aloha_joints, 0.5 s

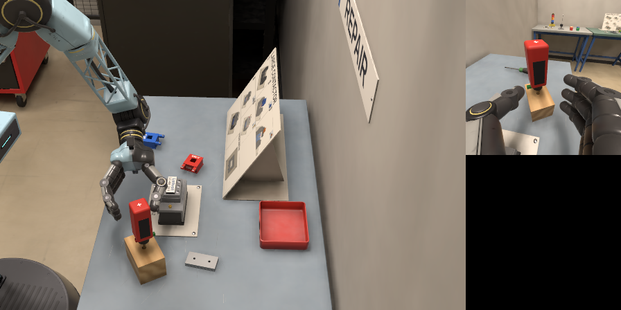R joints -3 38 24 125 -83 85 -106, 608 -38 153, 27 -89 -36, -96 -28 -2, 72, tips 0 -49 175, 30 47 178, 0 46 178, -30 47 178. Torso joints 514. Base. Camera 998 -977 1186, -11 75 -66, 99 16 1
[-0.060, 0.668, 0.419, 2.187, -1.441, 1.490, -1.858, 0.47, 0.000, -0.049, 0.175, 0.030, 0.047, 0.178, 0.000, 0.046, 0.178, -0.030, 0.047, 0.178, 0.514, 0.000, 0.000, 0.000]

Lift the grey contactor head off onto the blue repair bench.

[0.018, 0.706, 0.450, 1.866, -0.984, 1.547, -1.800, 0.47, 0.000, -0.049, 0.175, 0.030, 0.047, 0.178, 0.000, 0.046, 0.178, -0.030, 0.047, 0.178, 0.513, 0.000, 0.000, 0.000]
